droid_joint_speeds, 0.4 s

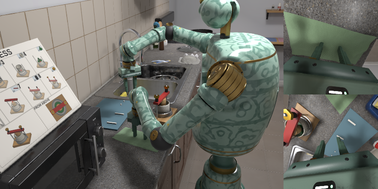R joints 106 37 -109 95 128 -94 -44, 486 -188 185, 0 0 -100, 78 62 0, 38. L joints 44 6 -59 92 90 -137 6, 398 7 20, 0 1 -100, -95 32 0, 48. Torso joints 430. Base. Camera 128 1126 726, 20 -90 -39, -98 -21 -4

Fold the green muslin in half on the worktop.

[0.00, 0.00, 0.00, 0.00, 0.00, 0.00, 0.00, 0.65, -0.01, 0.00, 0.00, -0.02, -0.04, 0.03, -0.04, 0.57, 0.000, 0.000, 0.000, 0.000]
